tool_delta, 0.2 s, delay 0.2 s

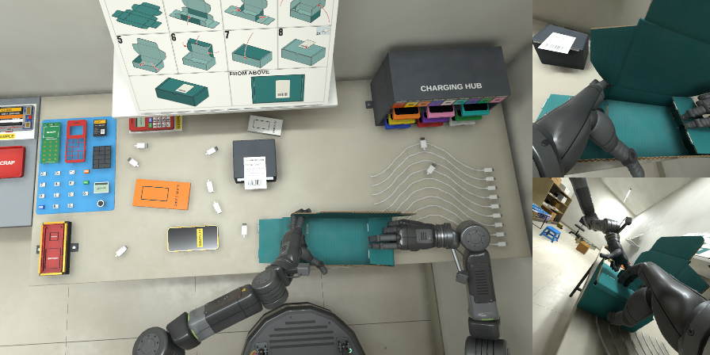R 312 1106 65, -60 80 1, -80 -60 0, 61, tips 15 8 125, 23 83 125, 6 83 125, -10 40 66, -22 39 60. L 142 1118 74, 77 64 9, 23 -13 -96, 96, tips 19 38 105, 20 -130 107, 5 -131 108, -9 -33 67, -19 -32 66. Base. Camera 1984, 0 98 22, 100 0 0

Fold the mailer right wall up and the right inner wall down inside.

R500500501499500500479t501509500i500495500m500495500r500500496l501500497 L496499503501500501500t496499502i500501500m500500500r499500501l501500500 B500500500
